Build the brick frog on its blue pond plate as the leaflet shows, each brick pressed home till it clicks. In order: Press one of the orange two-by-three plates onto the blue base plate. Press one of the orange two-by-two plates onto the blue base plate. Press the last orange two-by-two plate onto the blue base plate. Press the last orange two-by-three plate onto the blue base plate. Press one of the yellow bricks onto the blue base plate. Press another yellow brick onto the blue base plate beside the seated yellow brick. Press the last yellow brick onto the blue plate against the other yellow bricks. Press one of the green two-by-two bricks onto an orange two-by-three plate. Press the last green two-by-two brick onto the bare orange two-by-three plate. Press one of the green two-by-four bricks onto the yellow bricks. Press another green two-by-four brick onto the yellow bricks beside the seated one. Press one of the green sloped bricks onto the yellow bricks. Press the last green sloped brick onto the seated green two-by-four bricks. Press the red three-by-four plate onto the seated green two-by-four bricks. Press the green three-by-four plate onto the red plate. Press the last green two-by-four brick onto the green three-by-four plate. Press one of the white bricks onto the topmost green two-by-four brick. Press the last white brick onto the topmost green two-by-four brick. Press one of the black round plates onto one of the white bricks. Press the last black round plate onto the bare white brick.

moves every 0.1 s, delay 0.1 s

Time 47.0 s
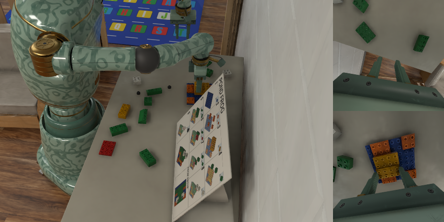C546 R531756534500600501495501400057e480683485 L515739598500600500400500505035e478682658

R500513498
R500506498
R500504498
hold
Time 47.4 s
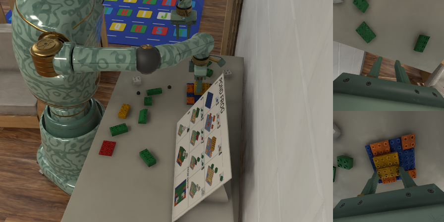C546 R531756534500600501495501400057e480683485 L516739598500600500400500505035e478682658

hold
hold
R499499498
R499494498
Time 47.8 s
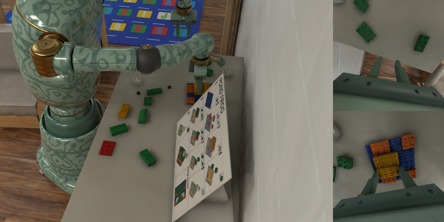C546 R531756534500600501495501400057e480683485 L516739598500600500400500505035e478682659

R500493499
hold
hold
hold
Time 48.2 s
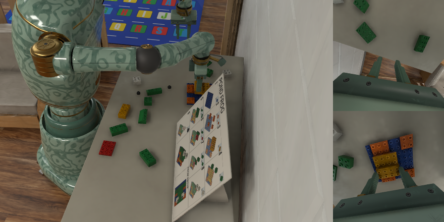C546 R531754533500600501495501400057e480682484 L516739598500600500400500505035e478682658

hold
R499500501
R498500502
R499500501
R501500500
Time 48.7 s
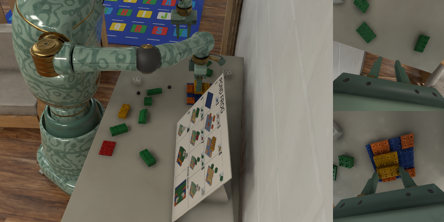C546 R531754534500600501495501400057e480682484 L516739598500600500400500505035e478682658

R501503500
R500506500
R500505499
hold
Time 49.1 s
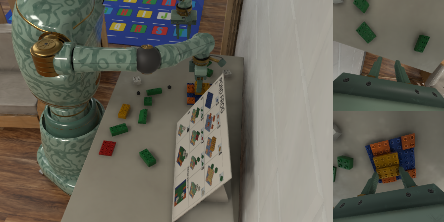C546 R531755534500600501495501400057e480683485 L516739598500600500400500505035e478682658

hold
R500501501
R500504502
R499507501500500500500
R499511501
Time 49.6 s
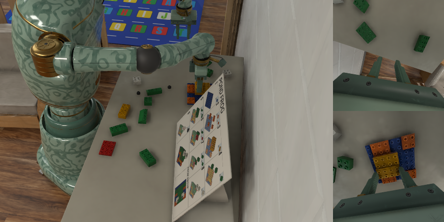C546 R531756534500600501495501400057e480683485 L516739598500600500400500505035e478682658

R499514501
R499517501
R499519501
R499520500
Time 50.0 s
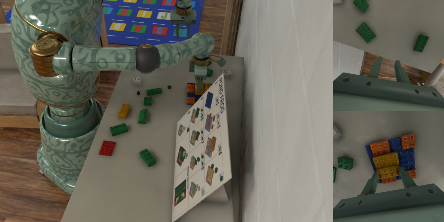C546 R531756534500600501495501400057e480683486 L515739598500600500400500505035e478682658

R499519500
R499512501
R499506501
R499504501
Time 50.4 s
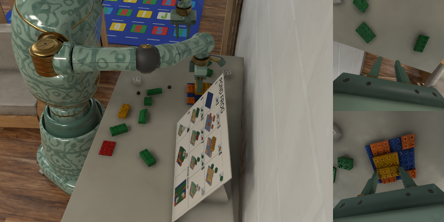C546 R531756534500600501495501400057e480683485 L516739598500600500400500505035e478682658

hold
hold
hold
R499499501
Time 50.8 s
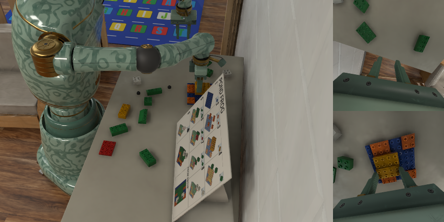C546 R531756534500600501495501400057e480683485 L516739598500600500400500505035e478682659

R499494501
R499493500500500500500
hold
hold
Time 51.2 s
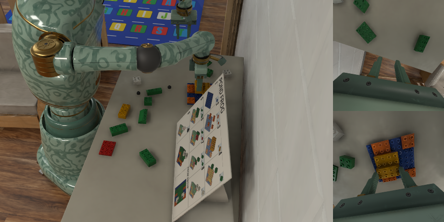C546 R531754534500600501495501400057e481682485 L516739598500600500400500505035e478682659

R500500500
hold
hold
R499500499
R499501498
